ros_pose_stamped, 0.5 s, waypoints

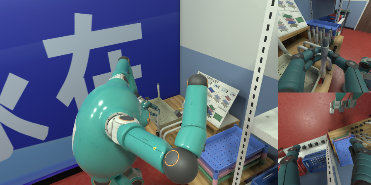R 342 -277 1100, 0 0 -100, 0 100 0, 126, tips 0 -75 146, 12 74 147, -12 74 147. L 296 359 781, 60 -71 -36, -76 -65 1, 12, tips 0 15 145, 12 -15 146, -12 -15 146. Base. Camera 87 -877 1660, 7 88 -48, 99 -13 -10
right_pose: {position: {x: 0.3420, y: -0.2765, z: 1.0997}, orientation: {x: 0.000, y: 1.000, z: 0.000, w: 0.002}}
right_gripper: {position: 0.1261}
right_thumb: {thumb_x: 0.0000, thumb_y: -0.0749, thumb_z: 0.1456}
right_index: {index_x: 0.0115, index_y: 0.0736, index_z: 0.1467}
right_middle: {middle_x: -0.0115, middle_y: 0.0736, middle_z: 0.1467}
left_pose: {position: {x: 0.2960, y: 0.3593, z: 0.7813}, orientation: {x: 0.751, y: -0.342, z: 0.511, w: 0.240}}
left_gripper: {position: 0.0125}
left_thumb: {thumb_x: 0.0000, thumb_y: 0.0146, thumb_z: 0.1450}
left_index: {index_x: 0.0115, index_y: -0.0148, index_z: 0.1464}
left_middle: {middle_x: -0.0115, middle_y: -0.0152, middle_z: 0.1459}
base: {forward: 0.0000, left: 0.0000, turn_left: 0.000}

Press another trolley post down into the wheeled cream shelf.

right_pose: {position: {x: 0.3419, y: -0.2764, z: 1.1000}, orientation: {x: 0.000, y: 1.000, z: 0.000, w: 0.002}}
left_pose: {position: {x: 0.2937, y: 0.3603, z: 0.7659}, orientation: {x: 0.758, y: -0.343, z: 0.501, w: 0.240}}
left_gripper: {position: 0.0003}
left_thumb: {thumb_x: 0.0000, thumb_y: -0.0236, thumb_z: 0.1187}
left_index: {index_x: 0.0115, index_y: 0.0186, index_z: 0.1284}
left_middle: {middle_x: -0.0115, middle_y: 0.0162, middle_z: 0.1288}
